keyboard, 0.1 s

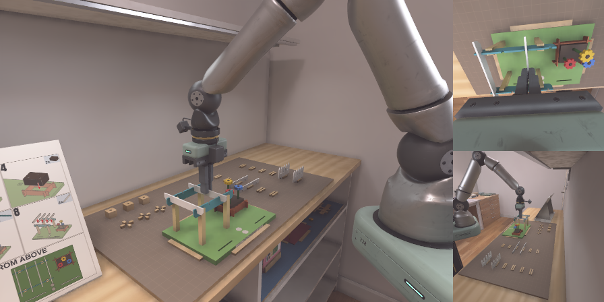R -50 274 632, 0 100 0, 63 0 78, 2. Base. Camera 1202, 0 27 96, 100 0 0

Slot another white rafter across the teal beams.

> z20
